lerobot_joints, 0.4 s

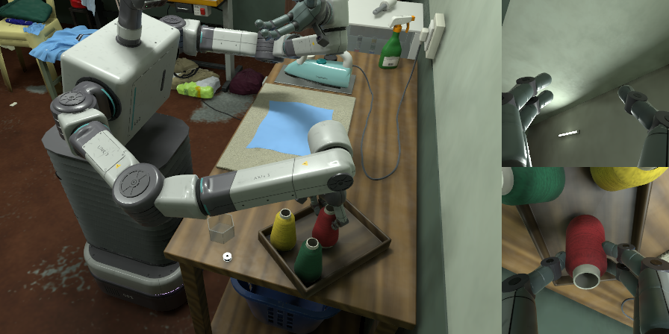R joints 104 36 -69 59 -99 96 66, 760 -252 110, 11 11 -99, -71 71 0, 36, tips 0 -27 145, 12 26 146, -12 26 146. L joints 101 15 -58 73 -15 56 -30, 582 -114 519, -35 -90 27, 66 -3 75, 79, tips 0 49 145, 12 -48 147, -12 -47 147. Torso joints 120. Camera 769 -865 800, -23 70 -67, 95 31 0
{"right_j1.pos": 103.8, "right_j2.pos": 36.3, "right_j3.pos": -68.8, "right_j4.pos": 59.0, "right_j5.pos": -99.2, "right_j6.pos": 96.1, "right_j7.pos": 66.3, "right_grip.pos": 28, "right_thumb_x.pos": 0.0, "right_thumb_y.pos": -26.8, "right_thumb_z.pos": 145.2, "right_index_x.pos": 11.5, "right_index_y.pos": 25.6, "right_index_z.pos": 146.3, "right_middle_x.pos": -11.5, "right_middle_y.pos": 26.0, "right_middle_z.pos": 146.3, "left_j1.pos": 100.9, "left_j2.pos": 15.1, "left_j3.pos": -57.9, "left_j4.pos": 73.4, "left_j5.pos": -14.8, "left_j6.pos": 55.5, "left_j7.pos": -29.6, "left_grip.pos": 63, "left_thumb_x.pos": 0.0, "left_thumb_y.pos": 48.7, "left_thumb_z.pos": 145.3, "left_index_x.pos": 11.5, "left_index_y.pos": -47.7, "left_index_z.pos": 146.9, "left_middle_x.pos": -11.5, "left_middle_y.pos": -47.5, "left_middle_z.pos": 147.0, "t1.pos": 120.4}

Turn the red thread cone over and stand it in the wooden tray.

{"right_j1.pos": 102.7, "right_j2.pos": 36.6, "right_j3.pos": -69.0, "right_j4.pos": 59.4, "right_j5.pos": -99.3, "right_j6.pos": 95.0, "right_j7.pos": 66.3, "right_grip.pos": 16, "right_thumb_x.pos": 0.0, "right_thumb_y.pos": -7.5, "right_thumb_z.pos": 138.5, "right_index_x.pos": 11.5, "right_index_y.pos": 10.7, "right_index_z.pos": 142.3, "right_middle_x.pos": -11.5, "right_middle_y.pos": 10.2, "right_middle_z.pos": 141.8, "left_j1.pos": 100.9, "left_j2.pos": 15.2, "left_j3.pos": -57.9, "left_j4.pos": 73.4, "left_j5.pos": -14.8, "left_j6.pos": 55.5, "left_j7.pos": -29.6, "left_grip.pos": 63, "left_thumb_x.pos": 0.0, "left_thumb_y.pos": 49.0, "left_thumb_z.pos": 145.3, "left_index_x.pos": 11.5, "left_index_y.pos": -48.8, "left_index_z.pos": 146.7, "left_middle_x.pos": -11.5, "left_middle_y.pos": -47.8, "left_middle_z.pos": 147.0, "t1.pos": 120.4}
